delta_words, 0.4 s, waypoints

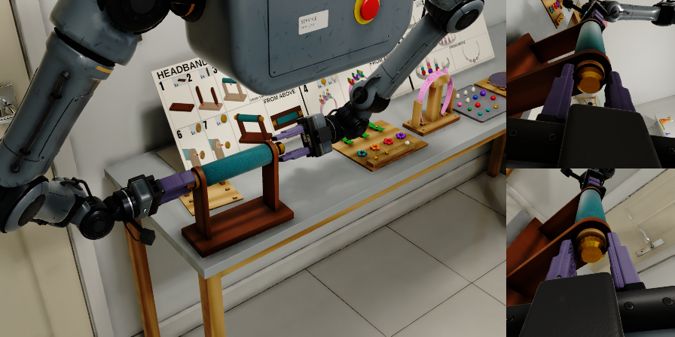R 40 735 1213, -84 0 -54, -25 -89 38, 39. L -166 735 1081, 84 0 54, 29 -84 -46, 38. Base. Camera 909, -2 55 84, 100 3 0

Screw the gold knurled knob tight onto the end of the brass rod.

R right 0 tipaway 42 tipleft 27 L right 0 tipnear 42 tipright 27 B500500500
